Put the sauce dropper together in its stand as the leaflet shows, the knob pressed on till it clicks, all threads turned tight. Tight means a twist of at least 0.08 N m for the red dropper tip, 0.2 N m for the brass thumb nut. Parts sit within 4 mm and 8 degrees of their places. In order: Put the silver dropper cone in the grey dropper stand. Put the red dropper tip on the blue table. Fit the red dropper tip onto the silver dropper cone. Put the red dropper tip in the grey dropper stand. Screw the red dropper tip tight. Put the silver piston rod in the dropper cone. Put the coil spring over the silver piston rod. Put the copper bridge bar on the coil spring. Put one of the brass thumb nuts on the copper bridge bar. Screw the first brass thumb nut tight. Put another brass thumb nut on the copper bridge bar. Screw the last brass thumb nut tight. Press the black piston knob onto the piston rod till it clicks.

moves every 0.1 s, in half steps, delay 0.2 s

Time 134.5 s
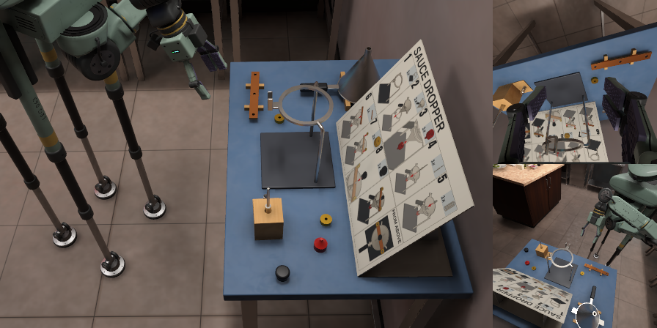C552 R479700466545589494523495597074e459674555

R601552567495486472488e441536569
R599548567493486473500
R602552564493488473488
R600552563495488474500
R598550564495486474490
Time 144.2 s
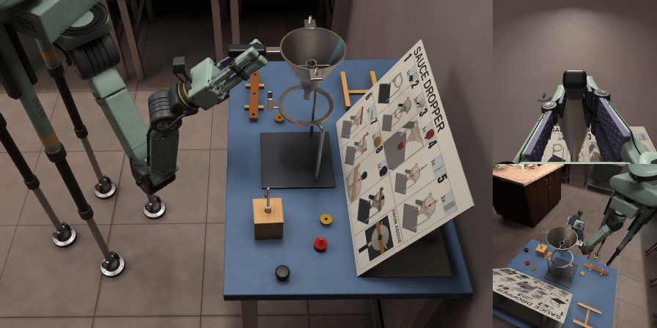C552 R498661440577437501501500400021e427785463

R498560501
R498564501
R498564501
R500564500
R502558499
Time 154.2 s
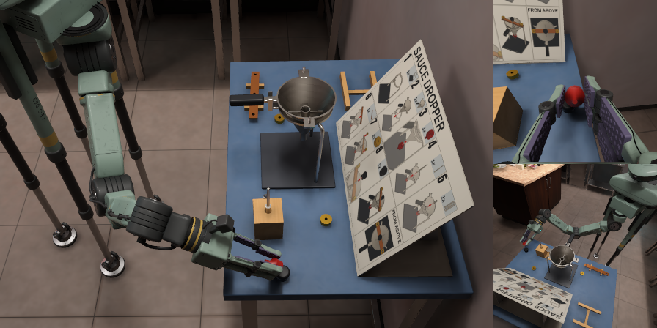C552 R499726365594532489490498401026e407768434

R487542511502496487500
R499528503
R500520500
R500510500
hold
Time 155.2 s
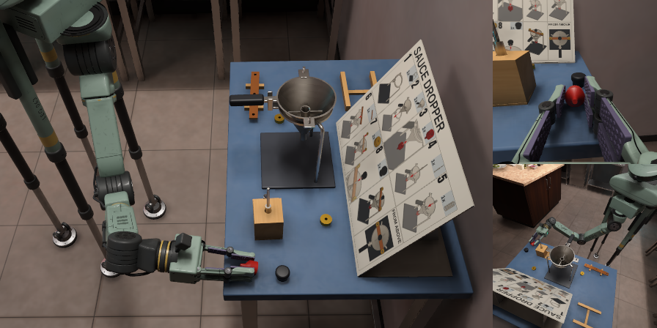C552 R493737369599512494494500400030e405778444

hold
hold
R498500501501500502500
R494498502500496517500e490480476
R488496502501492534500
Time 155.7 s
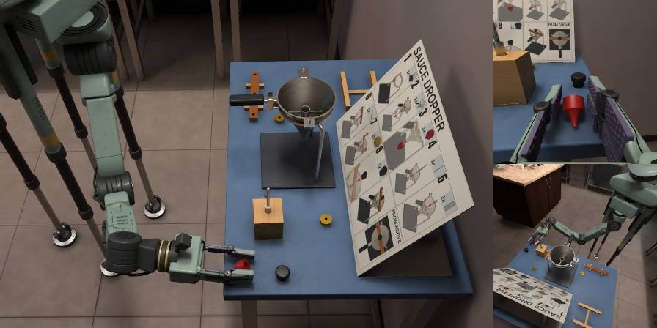C552 R492737369599512494494500400037e405778444

R481492500502492548500
R484496501500492555500
R492496501499496559500
R498496501499498559500
R502498499500500557500
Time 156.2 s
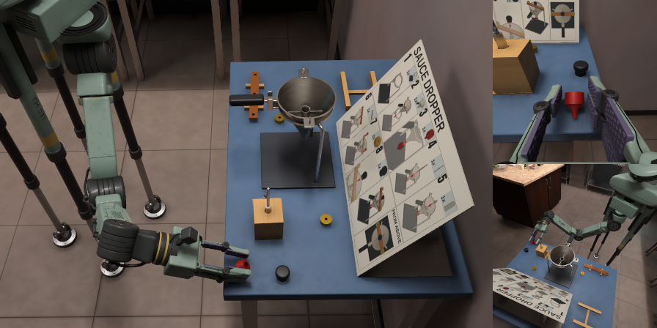C552 R489736369588548500500500400037e403763429

R502502499500500555500e520416453
R503504501498500549500
R500502500498500543500
R502502499500500532500
R502502499500500523483e510458486
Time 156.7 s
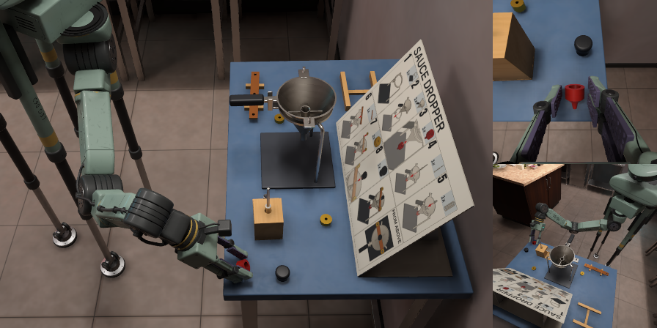C552 R489737369554584500500500400037e409743418

R500502500498500513500
R498500501499500504500
hold
hold
hold
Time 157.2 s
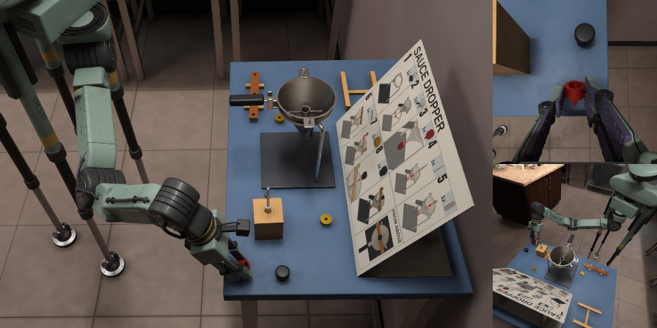C552 R489737369541591500500500400027e411737416

hold
hold
R502482499e493478492
R502462499e486456484
R500452500e486450484
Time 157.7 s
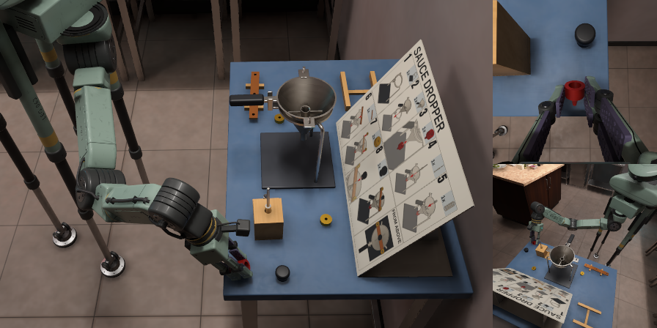C552 R490737369541591500500500400027e410736415

R498456501e487458487
R500474500e493472492
R500490500
hold
hold
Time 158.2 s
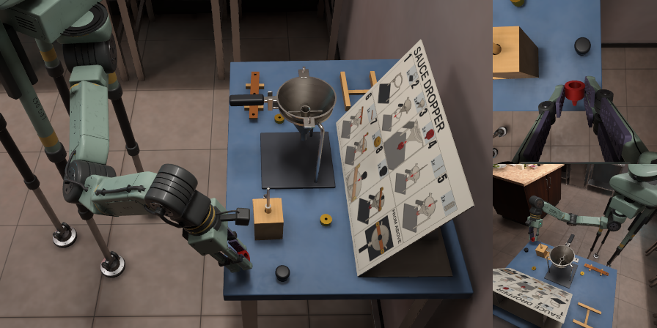C552 R490727369541591500500500400027e407726413

B499500500
B491498501
B477496501
B462494502
B450492502
B447491502
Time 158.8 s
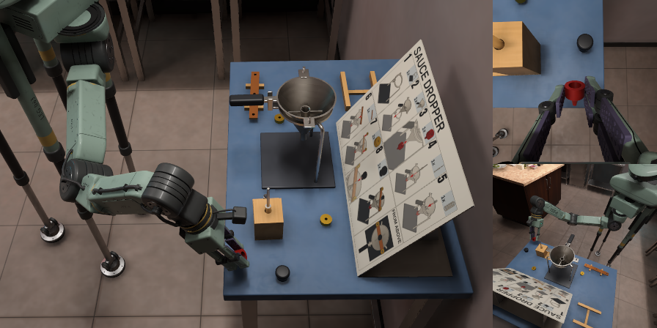C552 R485728371541591500500500400027e399726416

B453492502
B463494502
B479497501
R502502499501500502500
hold
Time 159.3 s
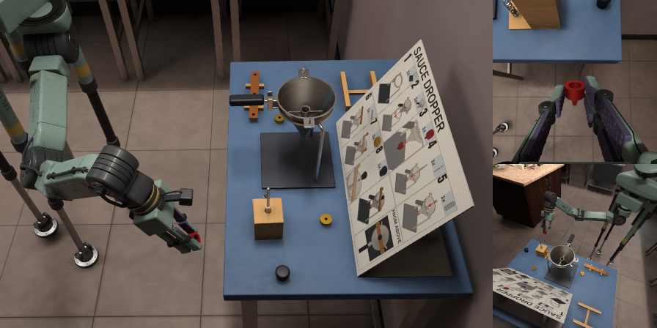C552 R462727381542591500501500400027e378727423

R504504499
hold
hold
hold
hold
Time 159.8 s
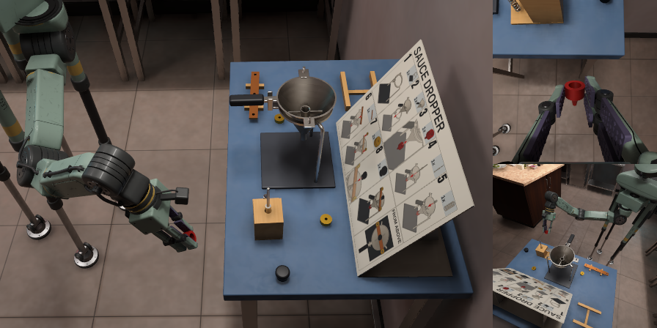C552 R462727380541591500501500400027e379726423

hold
R515496525493508486500
R529490549485518469500
R536488562482524460500
R537484565483522457500
R542484572483522455500e544622565
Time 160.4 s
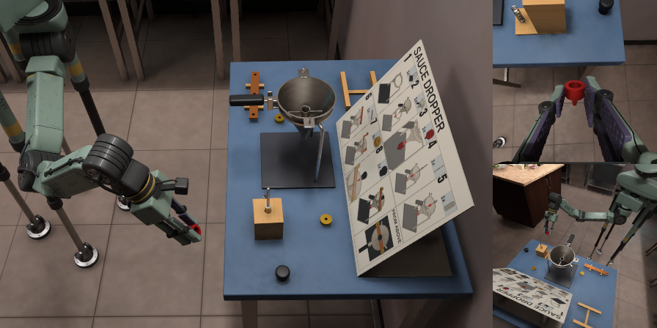C552 R466726387553584489491492401027e376740427

R547480581479526450500e597652611
R549486582478530448500e608648643
R544488574480530454500e583616645
R541488571481528458500e566592644
R542490566483524463500e553574643
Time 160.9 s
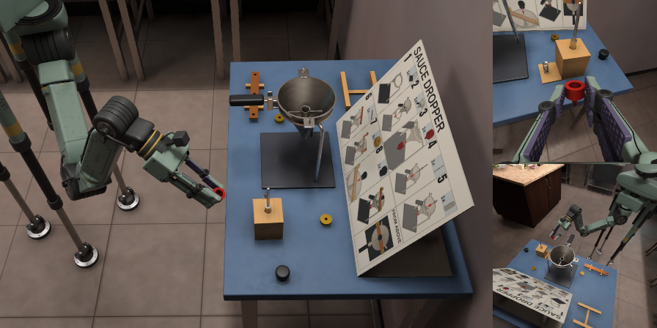C552 R478721407578549461463485408027e394773454

R540498556488518472500e540552624
R541504545494514481500e533532603
R542506543494510483500e532522599
R545506546495510485500e530516600
R552510548498508488500e532508601
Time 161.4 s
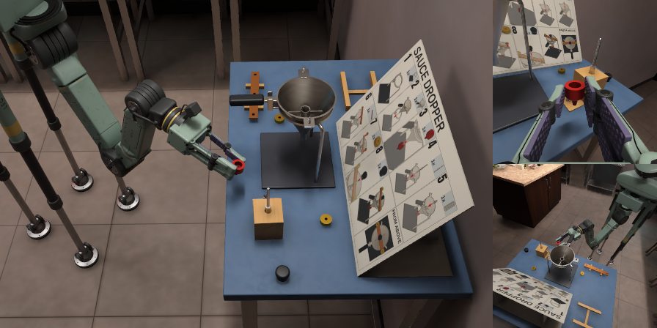C552 R488719422579523443444488418027e406786485

R559516548501508491500e536498600
R563518548502506493500e538490603
R566518549504506492500e534482605
R569520554504506492500e534472613
R569520554504506494500e533464614
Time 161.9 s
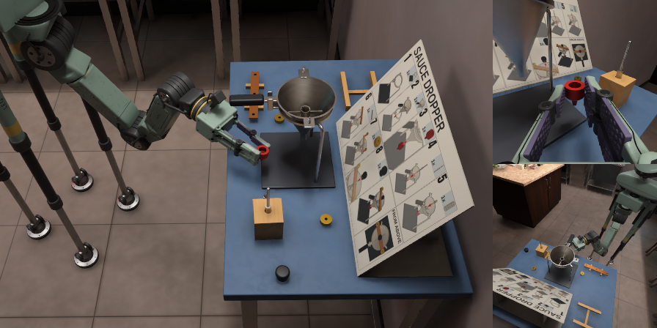C552 R502723434577514438438493422027e415785512

R561520549504504494500e527460603
R550516540504504494500e520462582
R529510524e512476549
R511502509
hold
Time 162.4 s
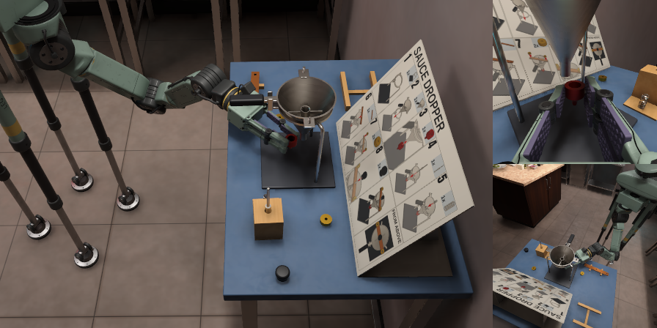C552 R518728446575512435434500425027e421776535

R500500500
R502500499
R512498492498500501500e513486506
R522496484e524474515
R521496487498500501500e524472515
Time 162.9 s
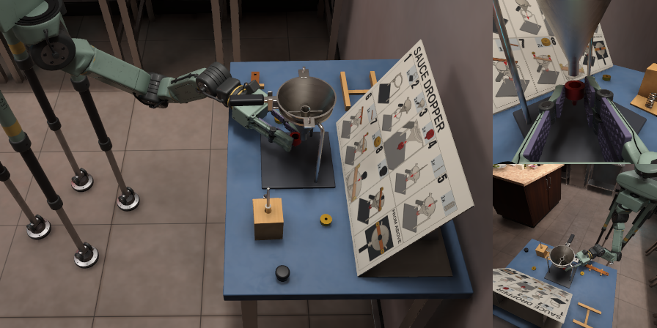C552 R519727445575512435434499425027e423775536

R512494492e517478513
R505490496e513482513
R502488499e512482515
R499488503e510482516
R497488503e508484516
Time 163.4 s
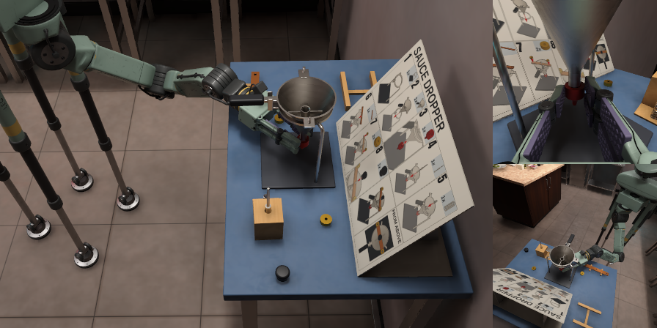C552 R523725443575512434434499425027e428769540

R498492501e506490511
hold
hold
hold
hold
R498498501
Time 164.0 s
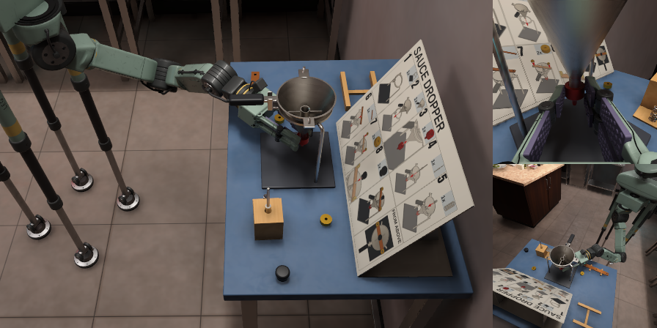C552 R522724443575512435434499425027e429767542

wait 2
R497498499500492500500e500504494
R497498497500484500500e500506483
R496498495498470501500e503514465
R496498495500456500500
R496498495500446500500
R498500494500444500500
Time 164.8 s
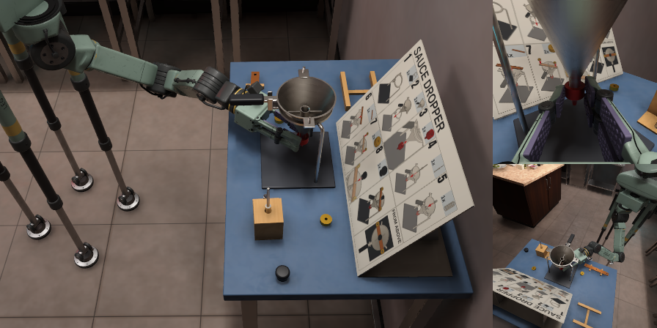C552 R522724443587512452452498413027e430769534

R498498494500442500500
R498500494500440500500e524488399
R498500494500438500500
R498500494500440500500
R500500494500440500500
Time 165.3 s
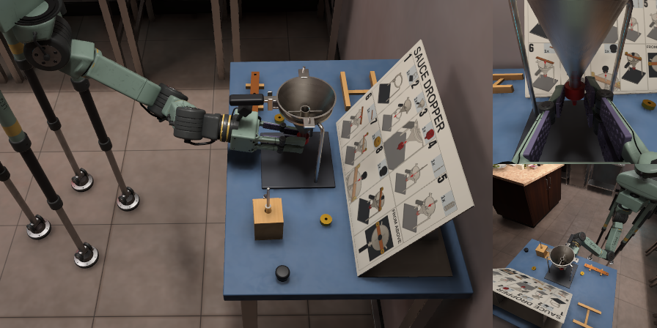C552 R521724441599512502502499400027e435768510

R500500494500444500500
R499500496500456500500
R497498497500470500510
R497498499499486498507
R497498499499496498500
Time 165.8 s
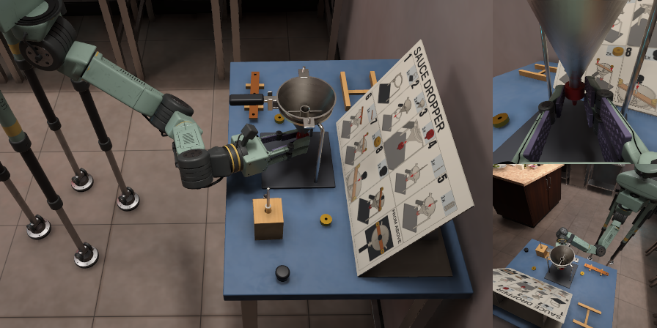C552 R522724440588512546546499411027e441755489

hold
hold
hold
R500502500
hold
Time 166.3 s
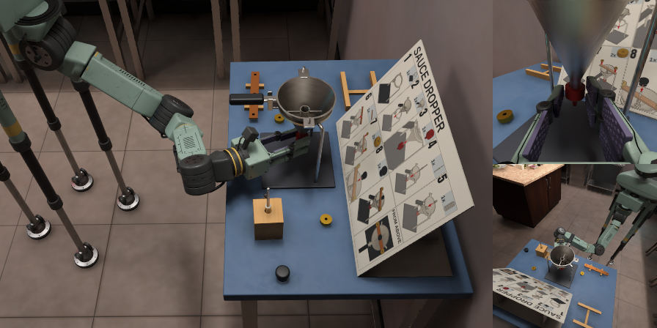C552 R521723439587511547548498412034e441754488

R500502500500504500506
R501502502501518502500
R500502506501534502511
R501500508500554500500
R500500506500568500500
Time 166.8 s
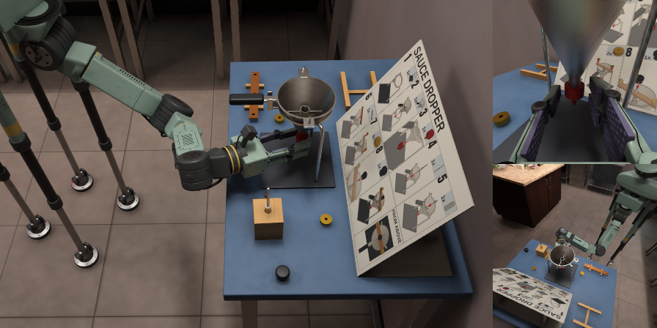C552 R521724440593512536536499407044e440759494

R501500508500574500500
R501500508500572500497
R501498508499570498500
R500498506497566499493
R502498506498558501500
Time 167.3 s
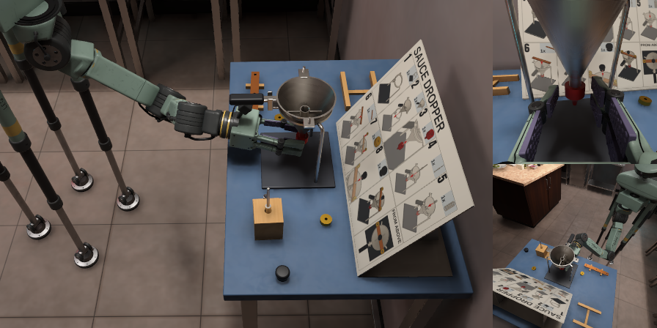C552 R521724442596512473473499404043e430772522

R504498505500552500496e500464599
R503500503500542500500e510446598
R502502506500530500500e511444583
R501502504500518500500
R503502501501506502500
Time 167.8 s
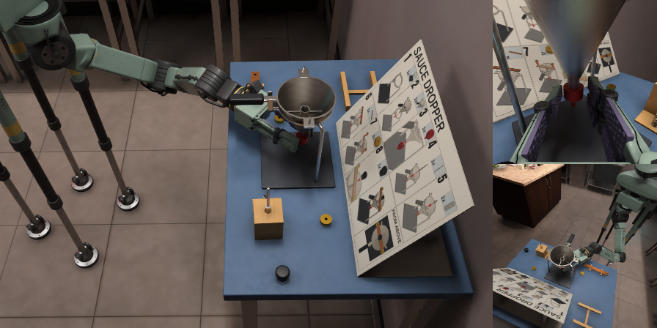C552 R522723443577511437436499423036e430764545

hold
hold
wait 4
R503502501
hold
R500500500
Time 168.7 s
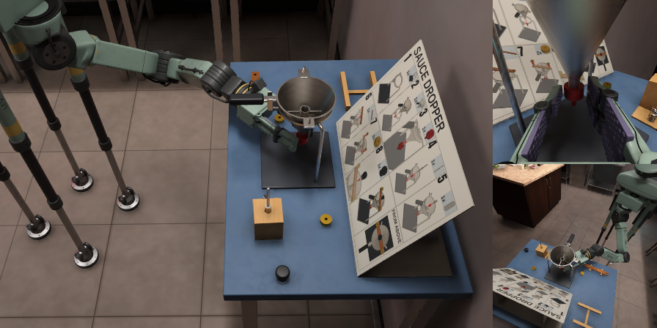C552 R522724443575512435434498425036e430762547

hold
R500500500500500500484
R500500500
hold
hold
hold
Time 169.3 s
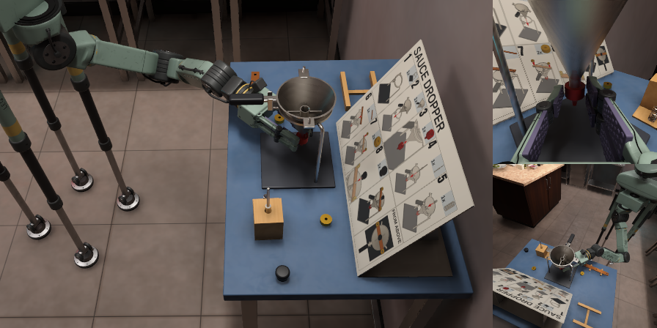C552 R522724443575512435434498425027e430762547

hold
R499500498500498500500
R499500498500490500500
R499500496500478500500
R498500494500462500500
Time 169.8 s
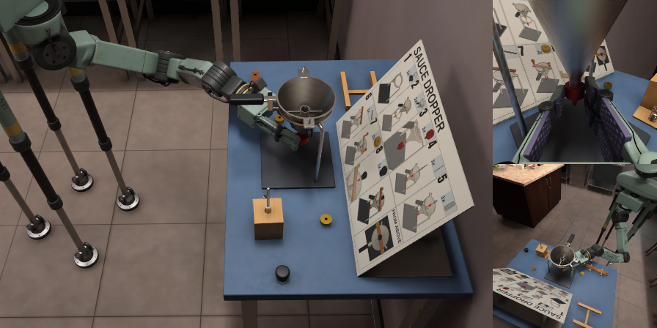C552 R522724443576512436436499424027e430763545

R498500494500450500500
R497500492500444500500
R497500492500442500500
R498500494500442500500
R500502494500442500500
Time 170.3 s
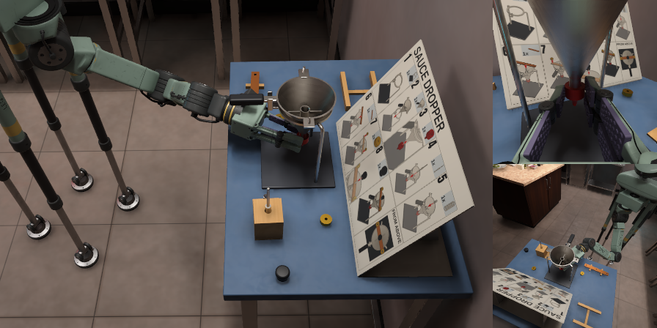C552 R522724442595512471471499404027e433769524

R500502494500440500500
R500502494501440502500
R501502491499442503500
R500500494498450501500
R500500494500464500500
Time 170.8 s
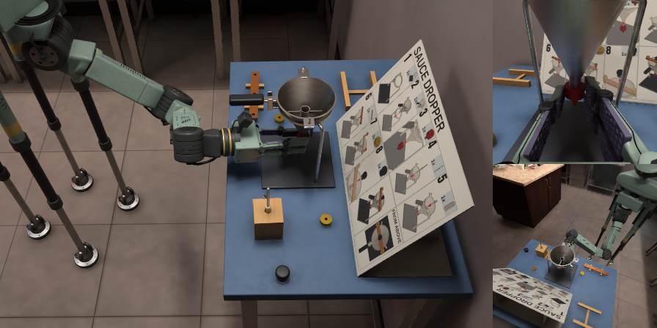C552 R522724440596511525526499403027e441759498

R499500496500480500510
R497500499500492500507
hold
hold
R502502499500508500506
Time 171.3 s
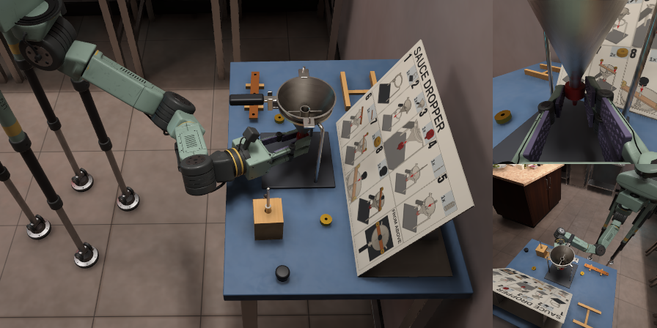C552 R522723439587511547548499412033e443753489

R501502502500522500500
R500500506500542500512
R501500508500560500500
R501500510500572500500
R499500509500576500500
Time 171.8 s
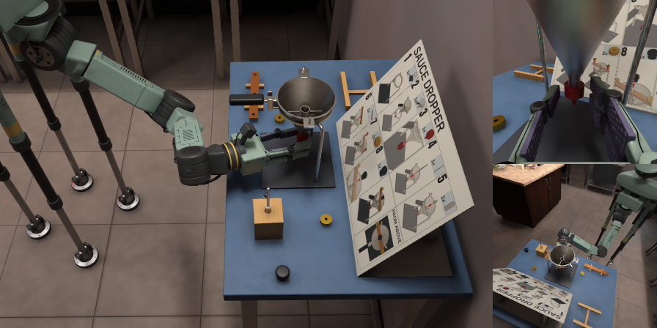C552 R522724440596512527527499404046e440761503

R499498509500574500497
R500500506500572500500
R502500506500564500494
R503498508497560499500e489470605
R502498506497550499496e503446607
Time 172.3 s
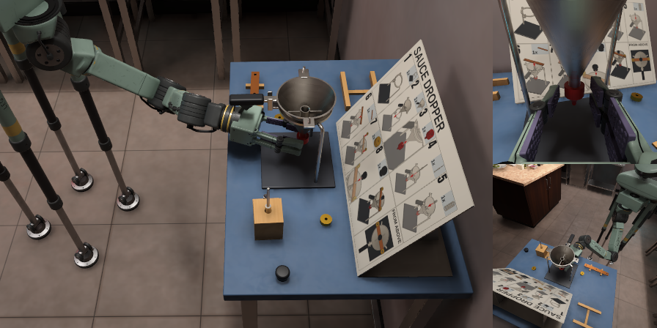C552 R522724442592512463463499407042e430770531

R504500507500536500500e510434592
R504502505501520502500e510446560
R503500503501510502500
hold
hold
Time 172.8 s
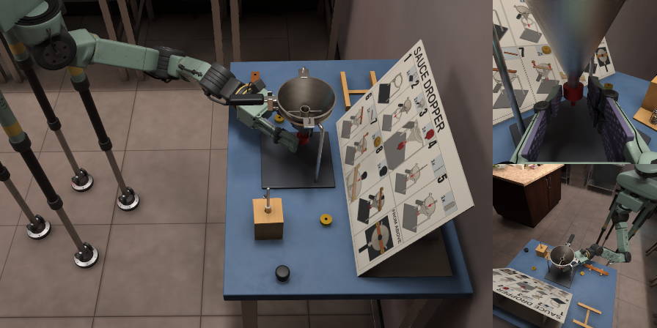C552 R522724443575511435435498424036e432758550

hold
R500500500500500500484
hold
hold
hold
